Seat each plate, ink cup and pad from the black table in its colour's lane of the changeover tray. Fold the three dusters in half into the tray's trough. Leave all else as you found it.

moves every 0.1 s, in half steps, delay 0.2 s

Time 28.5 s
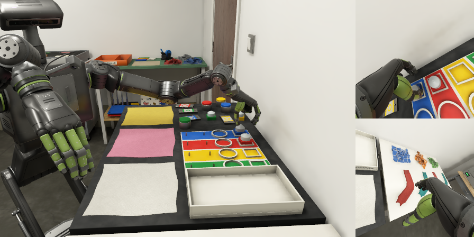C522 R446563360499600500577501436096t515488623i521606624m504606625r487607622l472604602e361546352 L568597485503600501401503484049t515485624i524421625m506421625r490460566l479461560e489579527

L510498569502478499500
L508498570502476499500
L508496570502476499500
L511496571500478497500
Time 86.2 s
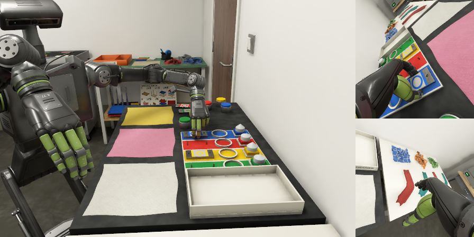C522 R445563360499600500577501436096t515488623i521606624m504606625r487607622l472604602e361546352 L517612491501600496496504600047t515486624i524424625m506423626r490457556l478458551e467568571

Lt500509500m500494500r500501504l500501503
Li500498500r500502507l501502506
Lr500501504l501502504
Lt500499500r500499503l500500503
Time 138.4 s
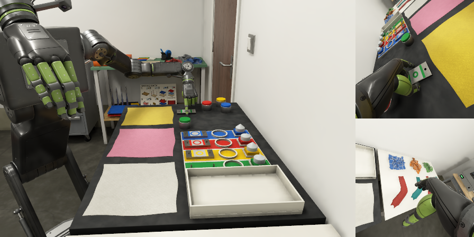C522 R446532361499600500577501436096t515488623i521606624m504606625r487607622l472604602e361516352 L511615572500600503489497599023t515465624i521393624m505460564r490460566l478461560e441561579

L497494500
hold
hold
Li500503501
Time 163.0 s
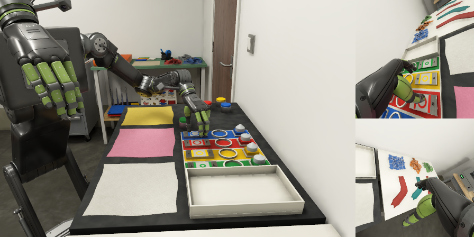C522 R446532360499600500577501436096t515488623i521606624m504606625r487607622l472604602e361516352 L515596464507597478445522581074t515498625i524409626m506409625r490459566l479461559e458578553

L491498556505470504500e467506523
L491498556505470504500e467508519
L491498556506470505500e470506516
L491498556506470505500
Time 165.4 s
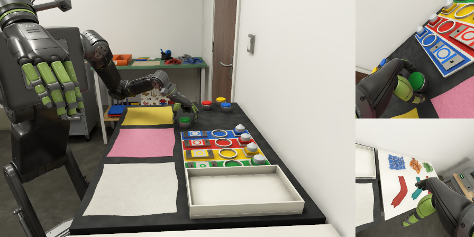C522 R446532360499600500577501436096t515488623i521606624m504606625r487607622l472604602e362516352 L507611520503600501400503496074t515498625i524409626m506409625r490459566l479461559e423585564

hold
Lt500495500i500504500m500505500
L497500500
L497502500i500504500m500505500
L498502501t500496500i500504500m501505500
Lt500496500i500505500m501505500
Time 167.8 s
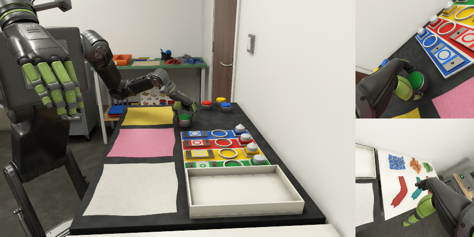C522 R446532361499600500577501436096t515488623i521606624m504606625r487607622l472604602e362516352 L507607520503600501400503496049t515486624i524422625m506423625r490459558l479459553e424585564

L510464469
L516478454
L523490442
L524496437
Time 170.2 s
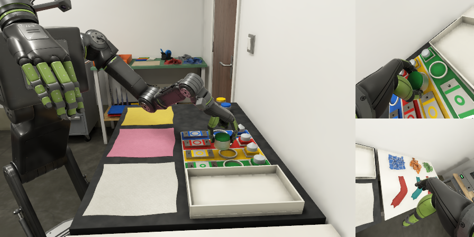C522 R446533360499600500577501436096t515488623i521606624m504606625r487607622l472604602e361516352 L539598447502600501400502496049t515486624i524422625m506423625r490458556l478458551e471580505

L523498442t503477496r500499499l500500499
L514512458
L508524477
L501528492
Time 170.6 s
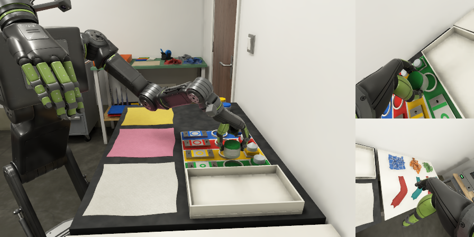C522 R446533360499600500577501436096t515488623i521606624m504606625r487607622l472604602e361516352 L545599433502600501400502496049t516486624i524422625m506423625r490457556l478458551e474572491

L500522500
L498512504
hold
hold
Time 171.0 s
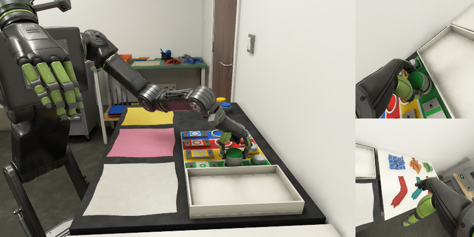C522 R446532360499600500577501436096t515488623i521606624m504606625r487607622l472604602e361516352 L546605432503600501400503496049t516486624i524422625m506423625r490457556l478458550e472573490

hold
hold
hold
L501498504
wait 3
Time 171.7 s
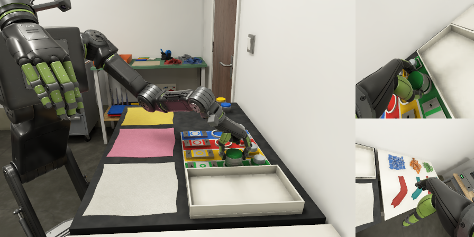C522 R446533360499600500577501436096t515488623i521606624m504606625r487607622l472604602e361516352 L546605432503600501400503496049t516486624i524422625m506423625r490457556l478458550e473573491

hold
L498500504t500477496
L498502504
L498502504
L498502501
L498504501
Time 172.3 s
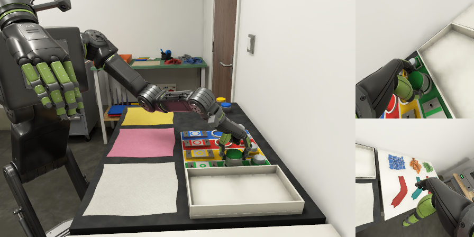C522 R446533360499600500577501436096t515488623i521606624m504606625r487607622l472604602e361516352 L546606432503600501400503496049t515486624i524422625m506423625r490457556l478458550e472574491

L498504501
L498502501
L497502502
L497504502
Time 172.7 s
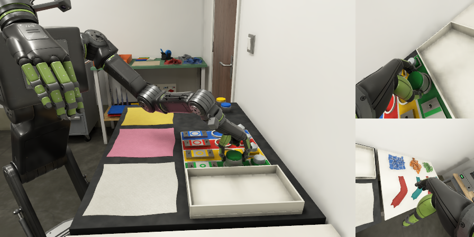C522 R446533360499600500577501436096t515488623i521606624m504606625r487607622l472604602e361516352 L546607432503600500400503496049t515486624i524422625m506423625r490457556l478458550e472574491

L500504503
L500504503
hold
hold
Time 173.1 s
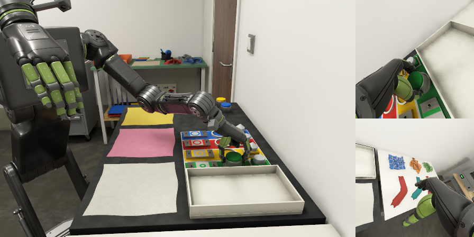C522 R446533360499600500577501436096t515488623i521606624m504606625r487607622l472604602e361516352 L546608432503600501400503496049t515486624i524422625m506423625r490457556l478458550e472574491

L498502501t501488499i499506500m500506499
Lt500501500i500501500m500501500
Lt500502500i500498500m500498500
Lt500504500i500496500m500496500
L497500502t500509500i500489500m500488500r500501502l500501501
Lt500510500i500489500m500487500r500502506l501502505
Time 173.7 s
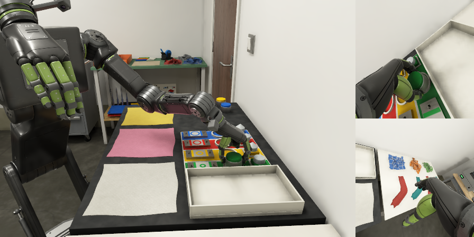C522 R445532360499600500577501436096t515488623i521606624m504606625r487607622l472604602e361516352 L546609432503600501400503496052t515488624i524421625m506422625r490457556l478458550e472574491

Lt500507500i500493500m500491500r500501504l501501504
Lt500502500m500497500r500503504l501502504
Lr500501505l500501504
Ll500501504
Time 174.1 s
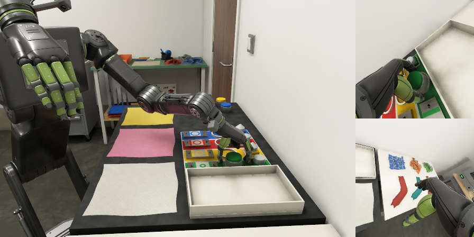C522 R446533360499600500577501436096t515488623i521606624m504606625r487607622l472604602e361516352 L546609432503600501400503496073t515497625i524409625m506409625r490459560l478460554e472574491

Ll501500504
Lr500500502l501500502
L498492501r500500501
L498484501
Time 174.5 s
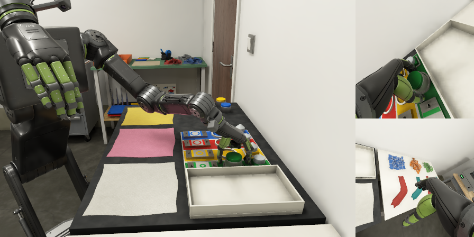C522 R446533360499600500577501436096t515488623i521606624m504606625r487607622l472604602e361516352 L546609432503600501400503496073t515497625i524410625m506409625r490460565l479461559e472574491

L498474501
L500466503
L500460503
L498460501
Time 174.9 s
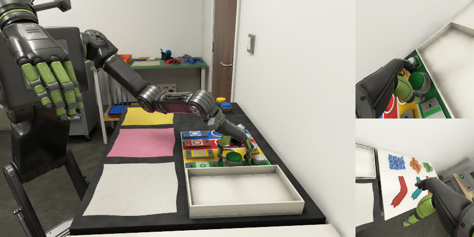C522 R446533360499600500577501436096t515488623i521606624m504606625r487607622l472604602e361516352 L546605432503600501400503496073t515497625i524410625m506409625r490460566l479461560e472573491

L498466501
L498476501
L498486501
L498492501
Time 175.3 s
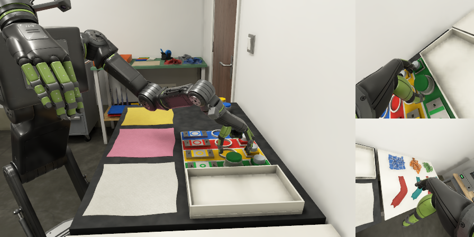C522 R446532360499600500577501436096t515488623i521606624m504606625r487607622l472604602e361516352 L546599432503600500400503496073t515497625i524410625m506409625r490460566l479461560e474572490

hold
hold
hold
L498498518t500501500i499499500
L501498536
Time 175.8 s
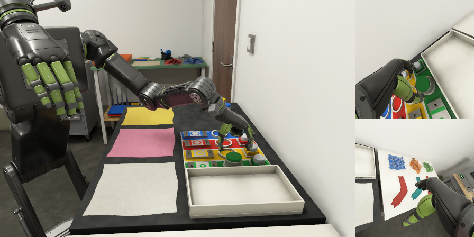C522 R446533360499600500577501436096t515488623i521606624m504606625r487607622l472604602e361516352 L546597432503600501400503496073t515497625i524410625m506409625r490460566l479461560e474571490

L505498553
L507498561
L506496567
L507496571e506510557
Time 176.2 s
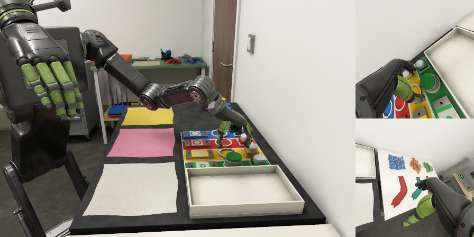C522 R446533360499600500577501436096t515488623i521606624m504606625r487607622l472604602e361516352 L546597439503600501400503496074t515498625i523409625m506409625r490460566l479461560e474573495

L507498571e506506560
L507498571
L507498571
L505498570
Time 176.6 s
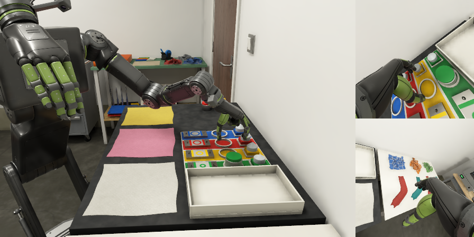C522 R446532360499600500577501436096t515488623i521606624m504606625r487607622l472604602e361516352 L548597456503600500400503496074t515498625i523409625m506409625r490460566l479461560e474576511

L505496570
L505496570
L507498571
L505498570
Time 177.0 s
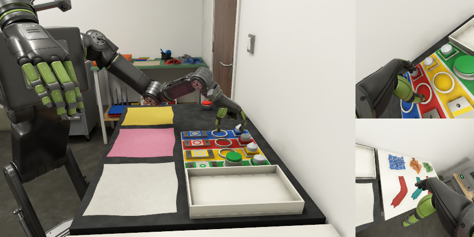C522 R446532360499600500577501436096t515488623i521606624m504606625r487607622l472604602e361516352 L549597471503600500400503496074t515498625i523409625m506409625r490460566l479461560e473577523

L505498570
L507496571
L507496571
L505496570
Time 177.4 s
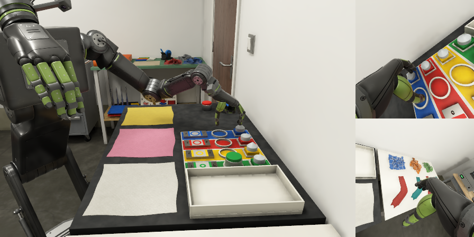C522 R446532361499600500577501436096t515488623i521606624m504606625r487607622l472604602e361516352 L551597486503600500400503496074t515498625i523409625m506409625r490460566l479461560e470577535

L505498570
L505498570
L505498570
L505496570
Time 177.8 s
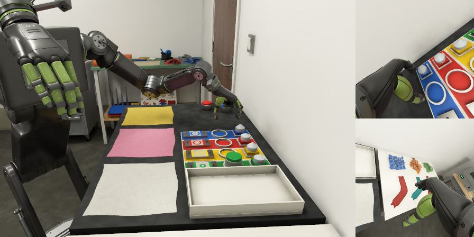C522 R446532361499600500577501436096t515488623i521606624m504606625r487607622l472604602e361516352 L552597502503600500400503496074t515498625i523409625m506409625r490460566l479461560e467575545

L505496570
L505496570
L505498570
L505496570
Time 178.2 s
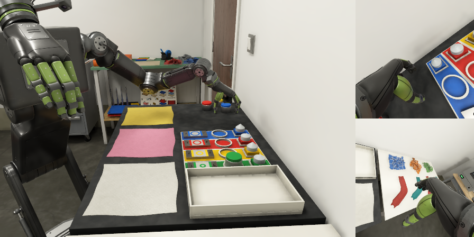C522 R446532361499600500577501436096t515488623i521606624m504606625r487607622l472604602e361516352 L553597517503600500400503496074t515498625i523409625m506409625r490460566l479461560e463573553

L505496570
L504496571
L505498570
L505498570
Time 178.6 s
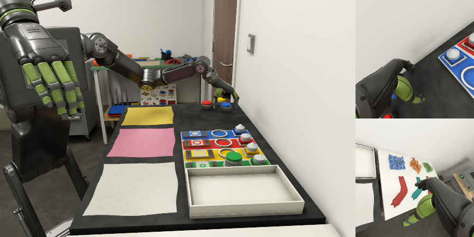C522 R446532361499600500577501436096t515488623i521606624m504606625r487607622l472604602e361516352 L555596533503600500400503496074t515498625i523409625m506409625r490460566l479461560e460570559

L505496570
L504496568
L505496570
L505496570
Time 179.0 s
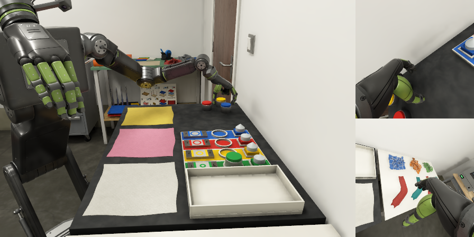C522 R446532361499600500577501436096t515488623i521606624m504606625r487607622l472604602e361516352 L556596548503600500400503496074t515498625i523409625m506409625r490460566l479461560e458568563

L505496570
L504496568
L504496568
L505496570
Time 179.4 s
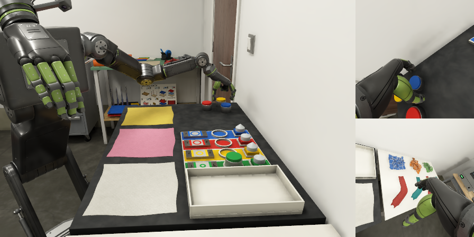C522 R446532361499600500577501436096t515488623i521606624m504606625r487607622l472604602e361516352 L558596563503600500400503496074t515498625i523409625m506409625r490460566l479461560e458565566

L505496570
L504496568
L503498566
L502504562500500500500
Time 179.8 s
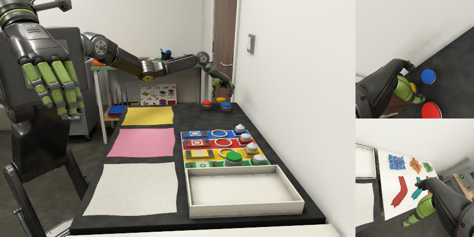C522 R446532361499600500577501436096t515488623i521606624m504606625r487607622l472604602e361516352 L559596579503600500400503496074t515498625i523409625m506409625r490460566l479461560e460560568

L502520545
L501538526
L500550510
L497550502
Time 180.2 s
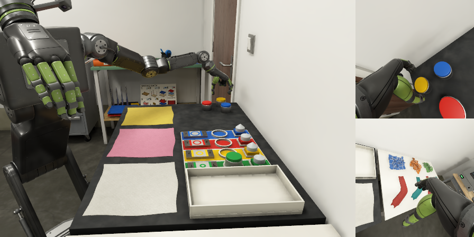C522 R446532361499600500577501436096t515488623i521606624m504606625r487607622l472604602e361516352 L560600590503600500400503496074t515498625i523409625m506409625r490460566l479461560e463557567

L496542498
L496528498
L497512500
hold
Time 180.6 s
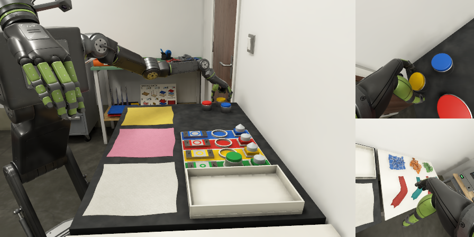C522 R446533361499600500577501436096t515488623i521606624m504606625r487607622l472604602e361516352 L560610591503600500400503496074t515498625i523409625m506409625r490460566l479461560e464559565

L497496500
hold
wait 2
L494496499
L493496497
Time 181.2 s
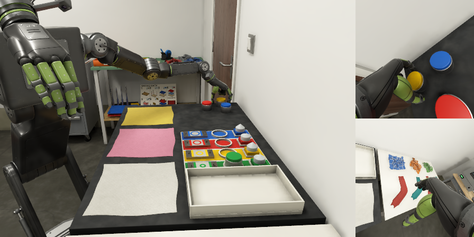C522 R446532361499600500577501436096t515488623i521606624m504606625r487607622l472604602e361516352 L560612591503600500400503496074t515498625i523409625m506409625r490460566l479461560e465559564

hold
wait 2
Lt500496500i500505500m500505500
hold
Lt500496500m500505500
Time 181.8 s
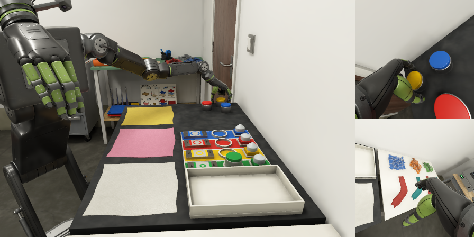C522 R446532361499600500577501436096t515488623i521606624m504606625r487607622l472604602e361516352 L560612591503600500400503496074t515498625i523409625m506409625r490460566l479461560e464560564

Lt500496500i500505500m500505500
Lt500496500m500505500
Lt500496500i500505500m500505500
Lt500496500i500505500m500505500
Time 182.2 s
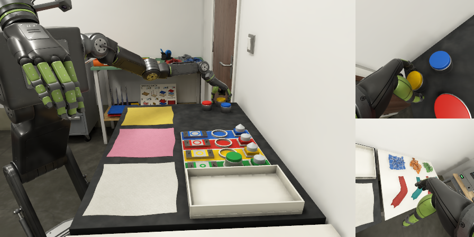C522 R446532361499600500577501436096t515488623i521606624m504606625r487607622l472604602e361516352 L560612591503600500400503496062t515493625i523415625m506416625r490460566l479461560e464560564

Lt500496500i501505500m500505500
Lt500496500i500501500m500500499
Lt500496500i500499500m500499500
Lt500497500i500502500m500503500
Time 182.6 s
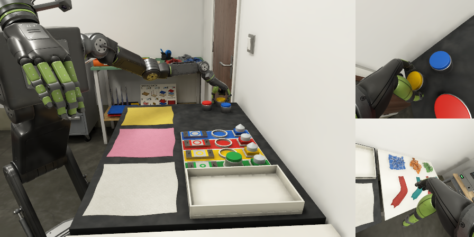C522 R446532361499600500577501436096t515488623i521606624m504606625r487607622l472604602e361516352 L560612591503600500400503496054t515489625i523420625m506421626r490460566l479461560e464560564

Lt500489499i500507499m500507499r500499498l500499498
Lt501481497i499511499m500511498r500500497l501500497
Lt501478496i499511498m500511497r500500497
Lt501477496i499512498m500512497r500500497l501500497
Lr500500497
Ll500500498
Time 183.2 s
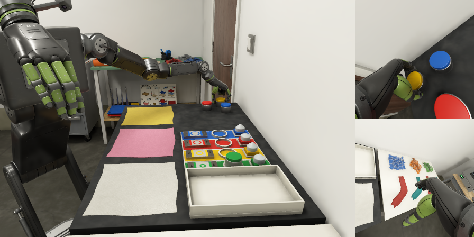C522 R446532361499600500577501436096t515488623i521606624m504606625r487607622l472604602e361516352 L560612591503600500400503496049t515486624i524422625m506422625r490460563l479461557e464560564

Lr500500497l500500498
hold
L497488500t502478496r500499497l500499498
L497472500
L497454500
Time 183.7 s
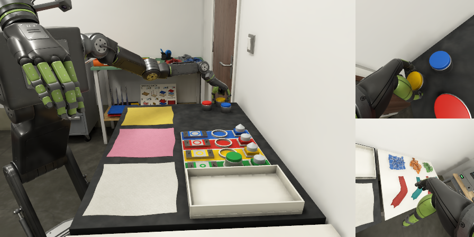C522 R446532361499600500577501436096t515488623i521606624m504606625r487607622l472604602e361516352 L560612591503600500400503496049t515486624i524422625m506422625r490460559l479461554e464560564

L496442498t502477496r500499499l500499499
L495440493
L494444485
L492458471r499499499l500499499
